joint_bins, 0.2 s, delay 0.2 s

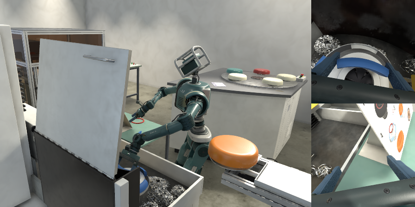R joints 60 50 -86 119 14 -75 -95, 516 -197 956, 76 -8 -64, -10 -100 1, 110. L joints 94 74 -122 89 43 -53 -88, 504 584 943, 43 51 -74, 77 -64 0, 107. Torso joints 464. Base. Camera 346 1738 1747, -2 -95 -32, -100 1 3

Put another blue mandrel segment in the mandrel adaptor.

128 128 128 128 128 128 128 255 114 106 128 84 149 147 109 224 128 128 128 128
